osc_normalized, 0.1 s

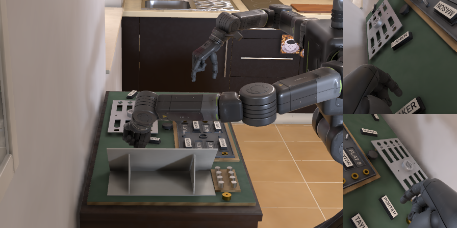R 406 -297 145, 0 0 -100, 90 43 0, 50, tips 15 2 124, 15 91 125, 6 44 74, -10 40 66, -21 39 60. L 643 190 49, 17 1 -99, -7 100 0, 26, tips 15 -18 124, 15 -75 125, 6 -44 75, -10 -40 66, -22 -39 60. Base. Camera 607 1761 804, -4 -93 -37, -100 3 3

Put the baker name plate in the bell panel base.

[0.000, 0.000, 0.000, 0.000, 0.000, 0.000, -0.04, 0.000, 0.000, 0.000, 0.000, 0.000, 0.000, 0.000, 0.000, 0.000, 0.000, 0.000, 0.000, 0.000, 0.000, 0.000, 0.002, 0.002, -0.046, 0.000, -0.013, 0.000, 0.50, 0.000, -0.024, -0.001, 0.000, 0.014, -0.001, 0.000, 0.000, 0.000, 0.000, 0.000, 0.000, 0.000, 0.000, 0.000, 0.000, 0.000, 0.000]
